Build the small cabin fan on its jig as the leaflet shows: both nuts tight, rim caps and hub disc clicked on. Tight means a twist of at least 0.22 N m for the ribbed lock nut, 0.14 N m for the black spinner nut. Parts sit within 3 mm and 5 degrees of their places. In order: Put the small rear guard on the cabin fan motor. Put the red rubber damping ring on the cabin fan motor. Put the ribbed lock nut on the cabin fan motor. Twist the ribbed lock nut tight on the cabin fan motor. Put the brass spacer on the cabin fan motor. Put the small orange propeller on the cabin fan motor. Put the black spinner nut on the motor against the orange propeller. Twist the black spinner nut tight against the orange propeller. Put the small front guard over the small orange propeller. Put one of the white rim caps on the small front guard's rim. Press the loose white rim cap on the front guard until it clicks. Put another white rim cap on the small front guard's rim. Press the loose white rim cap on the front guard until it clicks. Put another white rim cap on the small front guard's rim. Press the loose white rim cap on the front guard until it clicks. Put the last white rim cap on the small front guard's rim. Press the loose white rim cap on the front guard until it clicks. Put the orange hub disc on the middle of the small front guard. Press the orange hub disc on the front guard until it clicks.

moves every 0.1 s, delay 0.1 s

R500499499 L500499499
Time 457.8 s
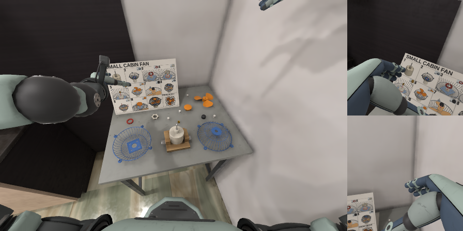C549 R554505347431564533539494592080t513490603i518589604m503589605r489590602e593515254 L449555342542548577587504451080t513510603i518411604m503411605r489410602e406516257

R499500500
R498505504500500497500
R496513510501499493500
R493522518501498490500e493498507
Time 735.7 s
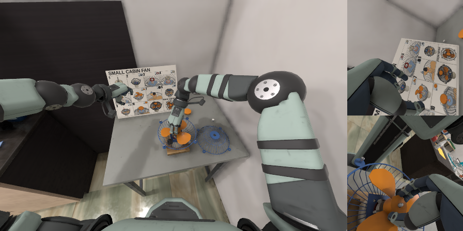C549 R504612329501600499452500412028t513517604i520558606m505559605r492534553e552537297 L447585353500591541447535423030t513491604i513431605m505463562r492466556e403519259

Rr500500498
Ri499489497r500500498
Rt500514497i499491498m500492497r500500498
Rt500506499i500496499m500497499r500500499
Rt500499500i499500500m500501500r500500501
R501500499i500501500
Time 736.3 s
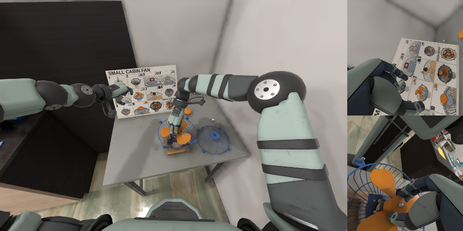C549 R504612329501600499452500412029t513517604i520559606m505560606r492534550e552537297 L447585353500591541447535423030t513491604i513431605m505463562r492466556e403519259

Rt500499500
Rt500499500i500501500m500501500
Rt500498500i500502500m500502500
Rt500498500
Rt500498500m500502500
Rm500501500
R500500499
R500501499
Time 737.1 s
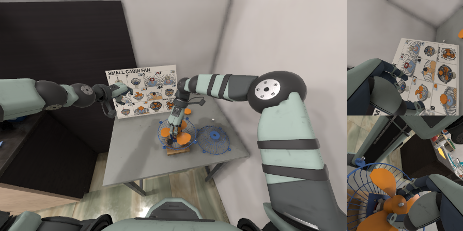C549 R504612329501600499452500412035t514514604i520562606m505563606r492534551e552536297 L447585353500591541447535423030t513491604i513431605m505463562r492466556e403519258

R501502498m500499500
Rt499500500
R501501499
hold
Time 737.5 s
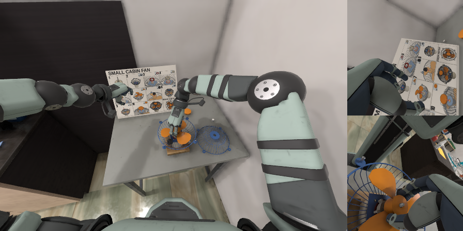C549 R504613328501600499452500412036t514514604i520562606m505563606r492534551e552537297 L447585353500591541447535423030t513491604i513431605m505463562r492466556e403519259

hold
Rt498503500i500495499m500496499r500500504
Rt498505500i500493499m500494499
hold
Rt499505500i500499500m500495500
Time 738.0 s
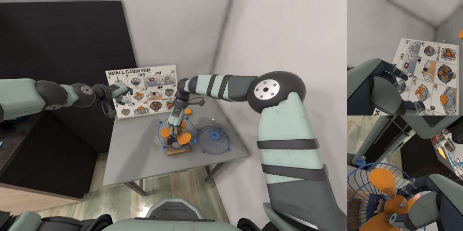C549 R504613328501600499452500412031t514515605i520558605m505560605r492534555e552537297 L447585353500591541447535423030t513491604i513431605m505463562r492466556e403519259

Rt499502500i499499500m500499500
Rt499509498i499496499m500496498r500500499
Rt500515497i499492498m500493497r500500497
Rt500518496i499490498m499491497
Ri499490497m499490497
R500498500r500500498
R500492500r500500498
